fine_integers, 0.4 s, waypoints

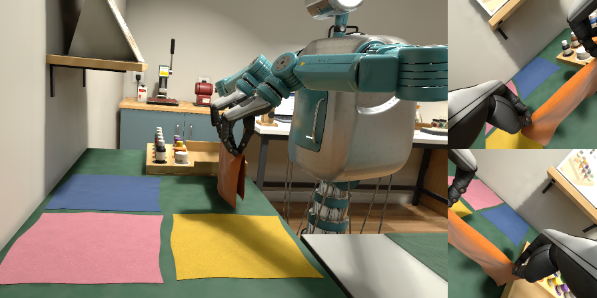R 433 47 949, 0 3 -100, 100 -6 0, 0, tips 15 35 125, 17 49 125, 6 45 63. L 444 240 948, 0 -4 -100, -100 6 0, 0, tips 15 -38 124, 20 -46 124, 4 -48 125. Base. Camera 669 1006 1131, -24 -94 -22, -97 23 9
43340,4704,94941,-22696,-21438,-349,0,1515,3522,12485,1720,4880,12475,635,4479,6290,44387,23971,94844,21307,-22646,416,0,1462,-3805,12355,2007,-4575,12390,397,-4779,12453,0,0,0

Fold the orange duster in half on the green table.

43337,4705,94940,-22697,-21437,-347,0,1725,5760,11599,2063,3022,11565,636,4481,6279,44385,23970,94839,21306,-22646,415,0,1687,-5330,11760,1939,-3392,11803,462,-4208,12152,23,1,-1
